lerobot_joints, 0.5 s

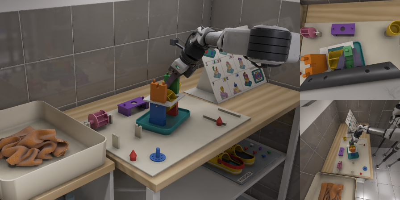R joints -82 102 95 124 111 60 -60, 735 161 140, 54 9 -84, 16 -99 0, 17. Torso joints 638. Base. Camera 27 1183 590, 57 -73 -38, -78 -62 2
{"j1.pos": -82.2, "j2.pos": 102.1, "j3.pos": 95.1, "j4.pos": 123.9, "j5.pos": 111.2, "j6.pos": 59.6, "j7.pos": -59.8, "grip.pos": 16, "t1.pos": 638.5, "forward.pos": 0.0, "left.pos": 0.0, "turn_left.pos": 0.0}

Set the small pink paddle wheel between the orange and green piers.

{"j1.pos": -82.8, "j2.pos": 103.0, "j3.pos": 94.1, "j4.pos": 124.4, "j5.pos": 109.9, "j6.pos": 59.9, "j7.pos": -59.6, "grip.pos": 26, "t1.pos": 639.1, "forward.pos": 0.0, "left.pos": 0.1, "turn_left.pos": 0.0}
